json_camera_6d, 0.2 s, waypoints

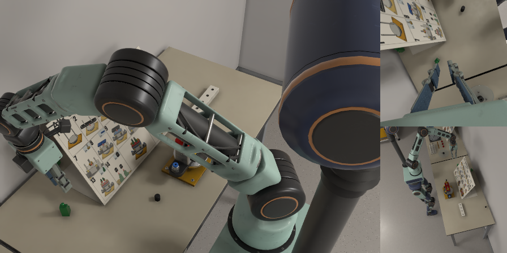R -330 140 1054, 10 59 80, 80 43 -42, 26. Base. Camera 1054, 1 -69 -72
{"arm": {"position": [-0.330, 0.140, 1.054], "rotation": [0.595, -0.685, 0.421, 0.797, 0.434, -0.420], "gripper": 0.026}, "base": [0.000, 0.000, 0.000]}

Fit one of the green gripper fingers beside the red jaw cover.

{"arm": {"position": [-0.381, 0.133, 1.086], "rotation": [0.456, -0.783, 0.424, 0.884, 0.344, -0.315], "gripper": 0.026}, "base": [0.000, 0.000, 0.000]}
